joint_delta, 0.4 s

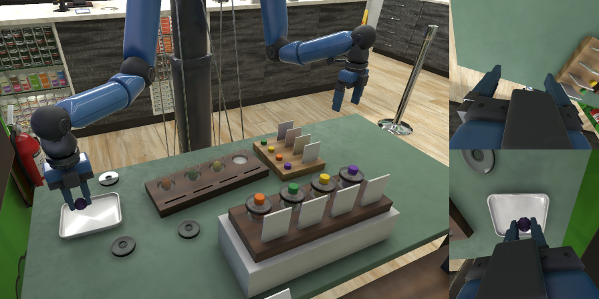R joints 54 16 81 0 -97 -51, 348 -586 933, 0 0 -100, -6 -100 0, 28. L joints 12 7 108 0 -114 -12, 455 296 1012, 0 0 -100, 0 -100 0, 94. Torso joints 830. Base. Camera 1001 -597 1466, -68 47 -56, 56 83 1

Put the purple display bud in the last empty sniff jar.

R405390683501424596495 L500500501500500500500 B500500500
